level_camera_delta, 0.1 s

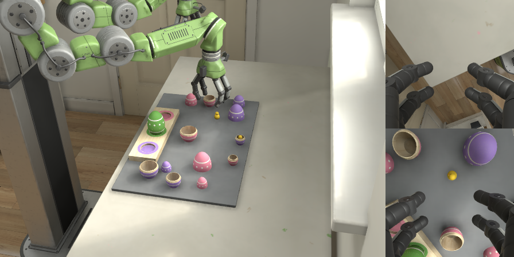R 33 838 1382, -2 100 -1, 78 1 -62, 61, tips 19 -38 146, 18 39 147, -18 39 147, -18 -39 146. L -44 790 1807, 0 100 0, -68 0 -74, 43, tips 18 30 147, 18 -29 146, -18 -29 146, -18 29 146. Base. Camera 946, -2 57 82, 100 3 0

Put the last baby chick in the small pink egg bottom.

R509525504501505497501t500500500i500500500m500500500r500500500 L500500500500500500501t500500500i500500500m500500500r500500500 B500500500
